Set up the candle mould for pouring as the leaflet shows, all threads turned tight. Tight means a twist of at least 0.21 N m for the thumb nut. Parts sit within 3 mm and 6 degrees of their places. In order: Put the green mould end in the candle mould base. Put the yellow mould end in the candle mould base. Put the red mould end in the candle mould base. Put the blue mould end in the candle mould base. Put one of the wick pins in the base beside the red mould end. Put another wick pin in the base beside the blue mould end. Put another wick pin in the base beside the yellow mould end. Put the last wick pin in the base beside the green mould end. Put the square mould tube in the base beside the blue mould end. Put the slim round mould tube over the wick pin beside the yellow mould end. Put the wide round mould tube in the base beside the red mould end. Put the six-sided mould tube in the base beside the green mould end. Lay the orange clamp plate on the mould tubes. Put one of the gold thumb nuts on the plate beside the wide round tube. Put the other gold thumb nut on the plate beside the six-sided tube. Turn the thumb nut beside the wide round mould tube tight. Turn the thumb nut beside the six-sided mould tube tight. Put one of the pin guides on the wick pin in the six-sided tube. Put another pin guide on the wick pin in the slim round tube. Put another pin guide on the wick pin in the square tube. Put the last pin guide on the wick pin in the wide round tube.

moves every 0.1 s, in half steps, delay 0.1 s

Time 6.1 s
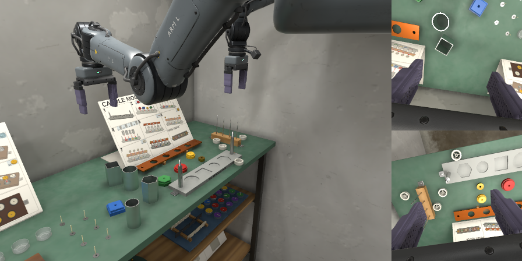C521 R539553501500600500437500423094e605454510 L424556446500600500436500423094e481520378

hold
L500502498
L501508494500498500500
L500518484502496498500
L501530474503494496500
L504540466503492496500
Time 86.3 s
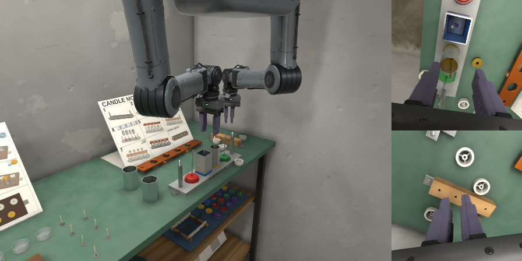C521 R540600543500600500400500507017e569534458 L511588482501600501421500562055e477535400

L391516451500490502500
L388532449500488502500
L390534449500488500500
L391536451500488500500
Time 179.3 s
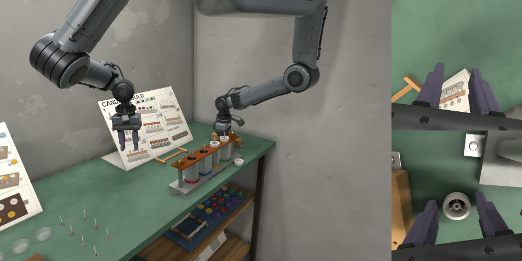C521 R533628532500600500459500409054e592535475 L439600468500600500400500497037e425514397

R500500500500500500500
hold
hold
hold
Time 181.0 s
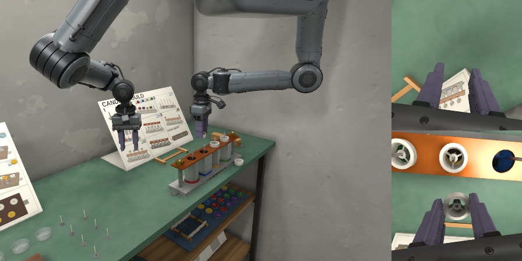C521 R505595490500600501459501409037e594535472 L439600468500600500400500497037e425514397

R485480433
R489506458
R494512483
R499506496
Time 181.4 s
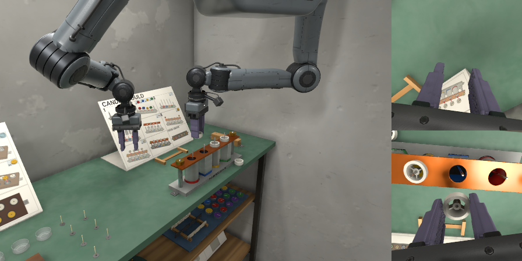C521 R501590475501600501459501409037e592535474 L439600468500600500400500497037e425514397

hold
R500500500
R502500498
R516500486
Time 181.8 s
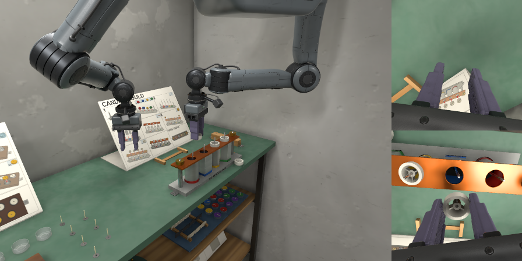C521 R501591474500600500459500409037e592535474 L439600468500600500400500497037e425514397

R531502476500502502500
R534508474
R525514481500500500500
R511520489
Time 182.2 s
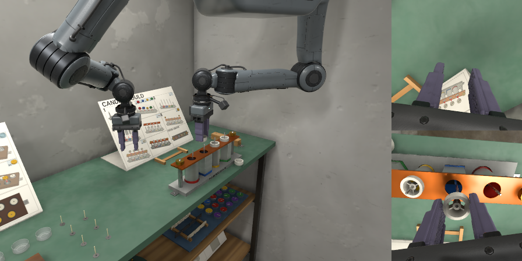C521 R507592470500600500458500409037e597535474 L439601468500600500400500497037e425514397

R503524496
R500526502
R499524508
R498524512
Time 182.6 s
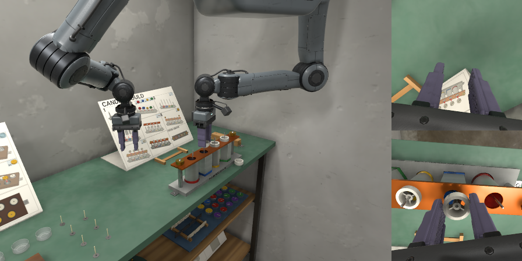C521 R508597469500600500458500409037e598534474 L439600468500600500400500497037e425514397

R498524514
R499526510
R499524504
R500516500
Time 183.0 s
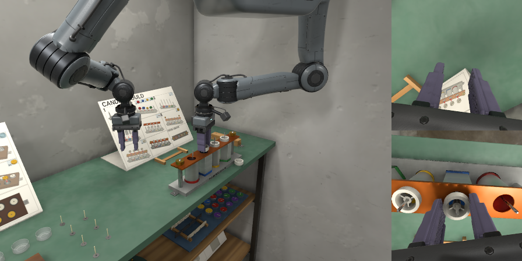C521 R508603471500600500458500409037e597535473 L439600468500600500400500497037e425514397

hold
hold
R500502500500500500510
hold
hold
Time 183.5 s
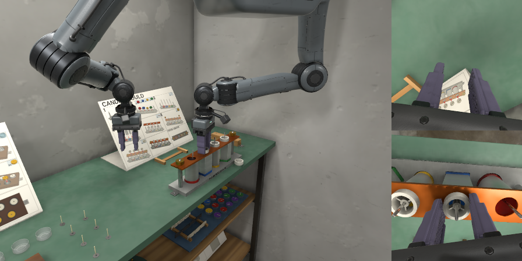C521 R508604471500600500458500409037e597535472 L439601468500600500400500497037e425514397

hold
hold
hold
R500494500
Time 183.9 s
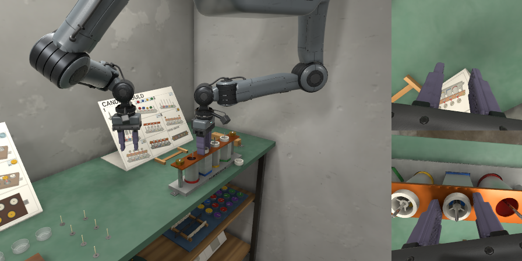C521 R508605471500600500458500409047e597535472 L439601468500600500400500497037e425514397

R504474501
R514456502500500500507
R542466506501506504500
R573490510503510506500
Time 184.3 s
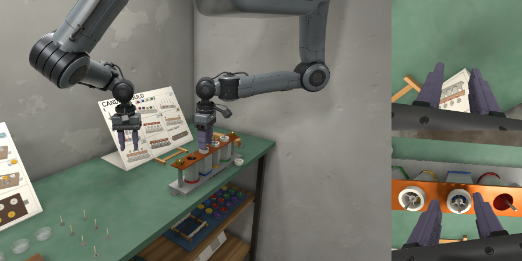C521 R510598472499600500458500409047e599534473 L438600468500600500400500497037e425514397

R596516521505514509500
R604532534506518513500
R600538556508520513500
R587542572508520513500
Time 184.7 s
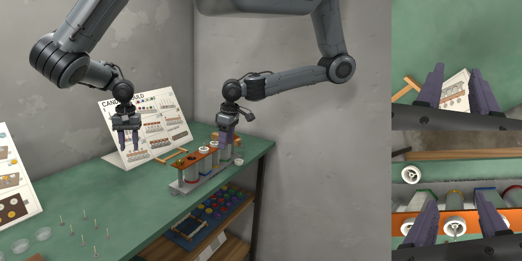C521 R528601476493600504449500414054e621528475 L439600468500600500400500497037e425514397

R567558573509518511500e552470475
R552574561509516509500e523484491
R529570540505510507500
R512558516
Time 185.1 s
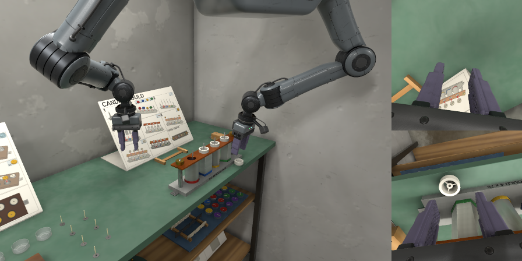C521 R545616492485598512437500423054e633521470 L439600468500600500400500497037e425514397

R501532504
R500510502
hold
hold
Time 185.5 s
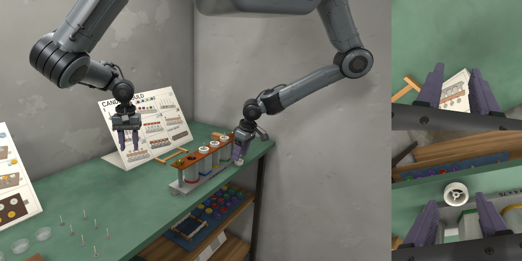C521 R546622493484598512436500423054e631522470 L439600468500600500400500497037e425514397

hold
hold
R500512498
R500524498
R498526498
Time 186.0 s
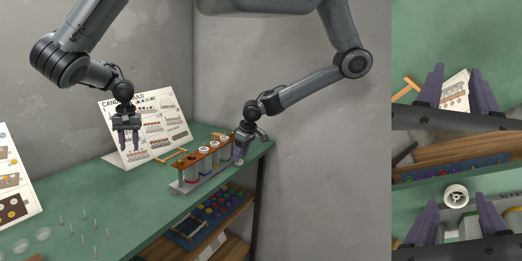C521 R546624493484598512436500423054e630523470 L439601468500600500400500497037e425514397

R500522498
R500512500
hold
hold
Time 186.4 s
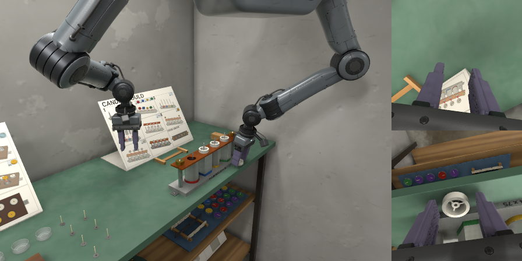C521 R546628493484598512436500423054e628524470 L439600468500600500400500497037e425514397

hold
R500500500500500498478
hold
hold
hold
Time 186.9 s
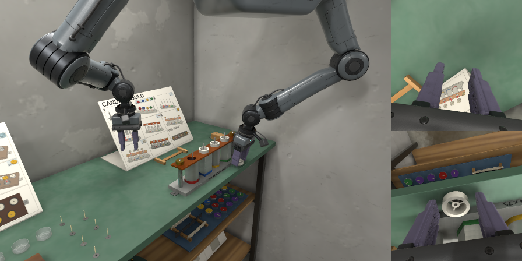C521 R546627493485598513436500423054e628524470 L439600468500600500400500497037e425514397

hold
hold
hold
hold
R500486500500500500493
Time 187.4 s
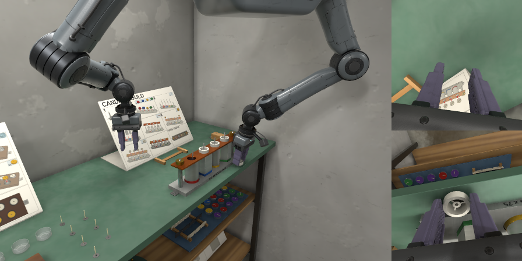C521 R546627493485598513436500423038e628524470 L439600468500600500400500497037e425514397

R500460500
R496428497
R489402492
R478390485500494500500
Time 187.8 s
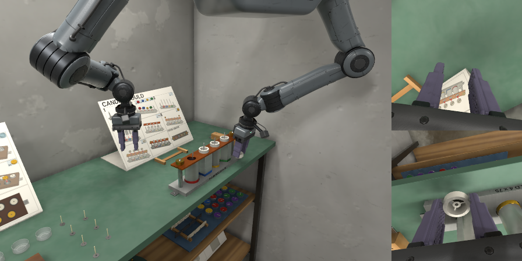C521 R545616492485598513436500423038e632522470 L439600468500600500400500497037e425514397

R465390477500484500500
R446404467500478500500
R423426455500476500500
R406454445500474500500
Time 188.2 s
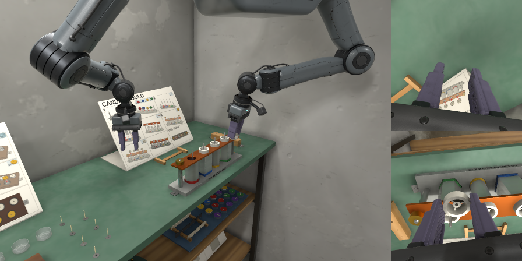C521 R536594486483598511446500416038e634520475 L439601468500600500400500497037e425514397

R397480438500472500500
R396496434498472500500
R396500434498472502500
R398500434498472502500
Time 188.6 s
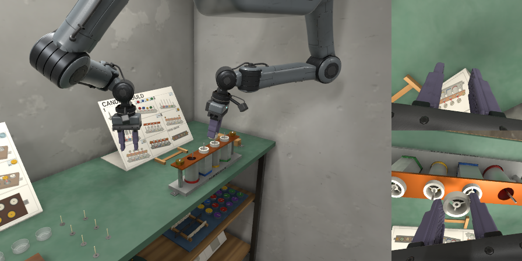C521 R513590473482598507465500406038e614529486 L439600468500600500400500497037e425514397

R399502438500476500500
R410502446500480500500
R435504461500486500500
R463504477500492500500
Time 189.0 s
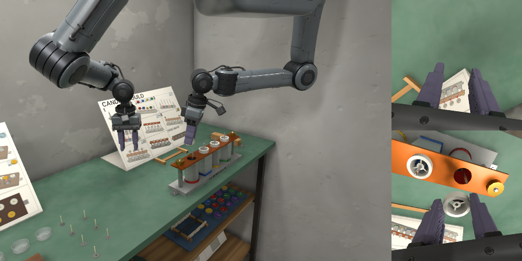C521 R492590461481598504482500402038e592534481 L438600468500600500400500497037e425514397

R485502490
hold
hold
R502500500
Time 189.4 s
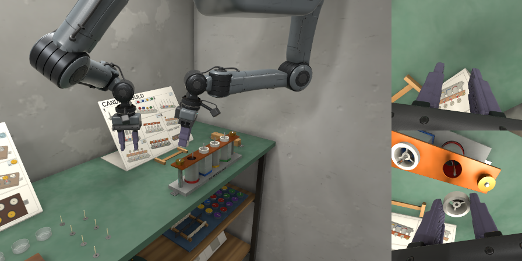C521 R489590459481598504484501401038e587535480 L439600468500600500400500497037e425514397

hold
hold
R502500500
hold
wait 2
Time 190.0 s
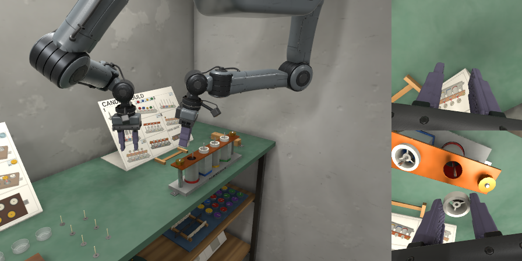C521 R489590459481598504484501401038e588535480 L439600468500600500400500497037e425514397

R519502492
R538502487
R540508487
R527514492
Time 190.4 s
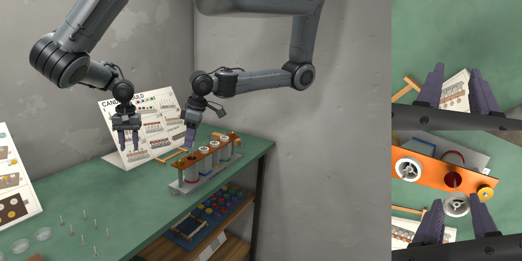C521 R495591457481598504484501401038e591535481 L439601468500600500400500497037e425514397

R513520496498500500500
R504522499
R500524500
R496524503
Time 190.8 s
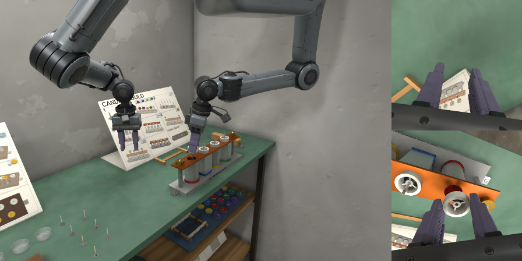C521 R497595456481598503484500401038e594534481 L439600468500600500400500497037e425514397

R493526507
R493526509
R497526506
R500524502
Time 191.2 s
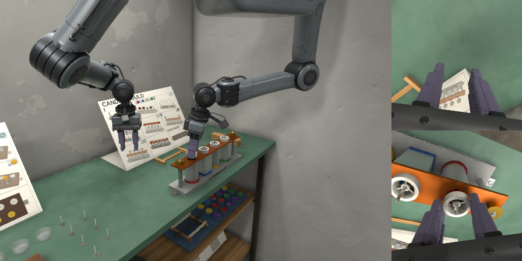C521 R496601457481598503484500401038e593535479 L439600468500600500400500497037e425514397

R500516502
R502506500
R502502500500500500504
hold
hold
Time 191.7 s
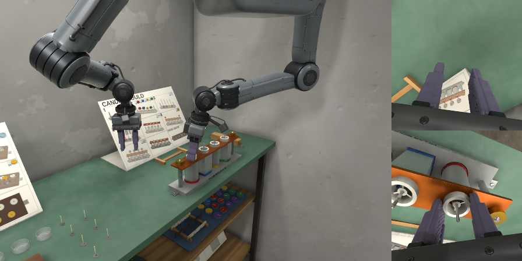C521 R496604457480598503484500401038e593535479 L439600468500600500400500497037e425514397

hold
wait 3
R502502500500500500510
R502502500500500500508
hold
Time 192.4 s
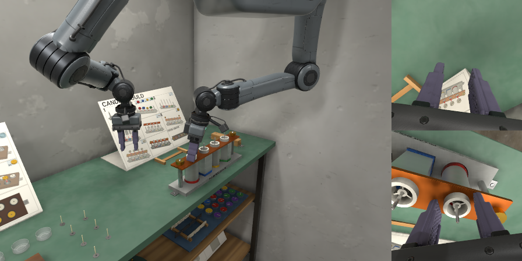C521 R496604457480598503484500401048e593535479 L439601468500600500400500497037e425514397

hold
R500486500
R504462503
R525450509500504498500
R558454522501512496500
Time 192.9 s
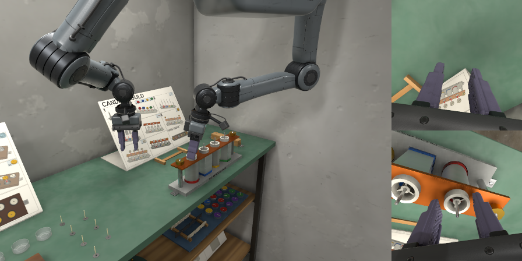C521 R497600458480598503484500401046e594534480 L439600468500600500400500497037e425514397

R587468532499518492500
R604484540497524490500
R610492541495526489500
R614494541495526489500
